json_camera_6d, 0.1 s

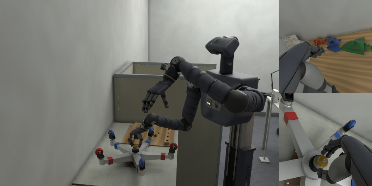R -23 338 1793, 1 97 26, -88 -12 45, 35, tips 15 22 124, 24 72 126, 6 72 125, -10 40 65, -21 39 58. L 74 67 1266, 0 97 26, 90 -11 42, 96, tips 15 12 123, 21 -106 124, 4 -106 125, -13 -107 122, -28 -104 102. Base. Camera 1672, 0 -97 -26
{"right": {"position": [-0.023, 0.338, 1.793], "rotation": [-0.469, 0.233, -0.852, -0.883, -0.118, 0.454], "gripper": 0.035, "thumb": [0.015, 0.022, 0.124], "index": [0.024, 0.072, 0.126], "middle": [0.006, 0.072, 0.125], "ring": [-0.010, 0.040, 0.065], "little": [-0.021, 0.039, 0.058]}, "left": {"position": [0.074, 0.067, 1.266], "rotation": [-0.433, -0.234, 0.871, 0.902, -0.112, 0.418], "gripper": 0.096, "thumb": [0.015, 0.012, 0.123], "index": [0.021, -0.106, 0.124], "middle": [0.004, -0.106, 0.125], "ring": [-0.013, -0.107, 0.122], "little": [-0.028, -0.104, 0.102]}, "base": [0.000, 0.000, 0.000]}

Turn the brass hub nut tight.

{"right": {"position": [-0.023, 0.337, 1.792], "rotation": [-0.017, 0.258, -0.966, -1.000, -0.008, 0.016], "gripper": 0.035, "thumb": [0.015, 0.022, 0.124], "index": [0.024, 0.072, 0.126], "middle": [0.006, 0.071, 0.125], "ring": [-0.010, 0.040, 0.066], "little": [-0.022, 0.040, 0.059]}, "left": {"position": [0.073, 0.067, 1.265], "rotation": [-0.433, -0.234, 0.871, 0.901, -0.112, 0.418], "gripper": 0.096, "thumb": [0.015, 0.012, 0.123], "index": [0.021, -0.106, 0.124], "middle": [0.004, -0.106, 0.125], "ring": [-0.013, -0.107, 0.122], "little": [-0.028, -0.104, 0.102]}, "base": [0.000, 0.000, 0.000]}
